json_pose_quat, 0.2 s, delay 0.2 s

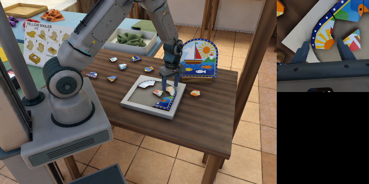R 543 82 44, 0 0 -100, -99 -10 0, 63. Base. Camera 65 -648 690, 30 73 -62, 91 -41 -3
{"arm": {"position": [0.543, 0.082, 0.044], "rotation": [0.000, 0.742, -0.671, 0.000], "gripper": 0.063}, "base": [0.000, 0.000, 0.000]}

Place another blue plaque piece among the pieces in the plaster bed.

{"arm": {"position": [0.492, 0.136, 0.071], "rotation": [-0.001, 0.764, -0.645, 0.000], "gripper": 0.072}}
